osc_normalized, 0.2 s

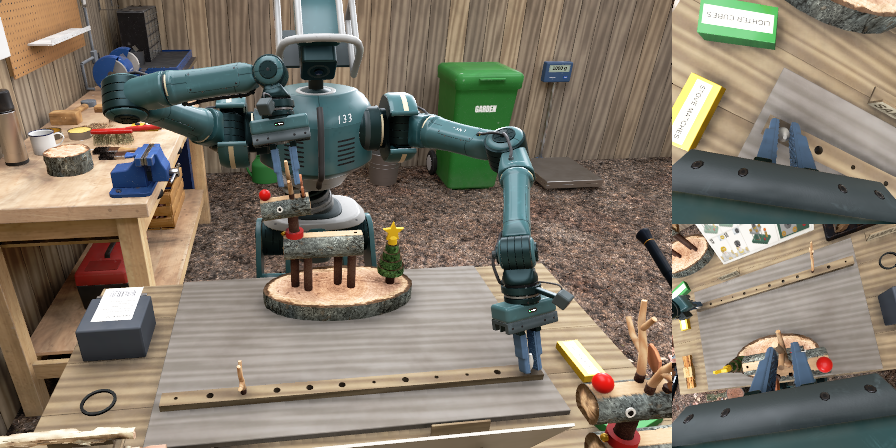R 402 -89 1169, 42 11 -90, 1 -99 -12, 20. L 665 334 892, 40 10 -91, 25 -97 0, 15. Base. Camera 1350 -120 1556, -88 12 -46, 13 99 1

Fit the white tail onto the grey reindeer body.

[-0.031, -0.008, 0.061, 0.000, 0.000, 0.000, 0.63, 0.000, 0.000, 0.057, 0.000, 0.000, 0.000, 1.00, 0.000, 0.000, 0.000]
